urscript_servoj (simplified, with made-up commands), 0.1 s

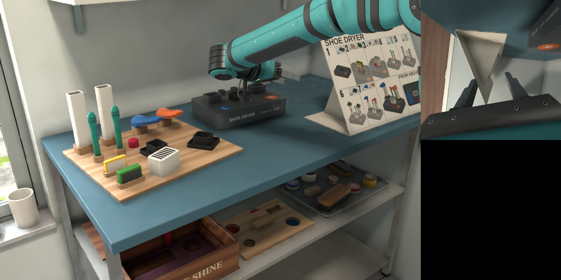R joints -2 9 105 -64 97 98, 664 -181 157, -26 -90 -35, 93 -14 -33, 61. Camera -53 698 471, 71 -57 -41, -64 -77 -3
servoj([-0.0308, 0.1582, 1.8320, -1.1175, 1.6878, 1.7146])
rq_move(114)

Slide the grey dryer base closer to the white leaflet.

servoj([-0.0461, 0.2547, 1.6407, -0.9402, 1.6658, 1.7593])
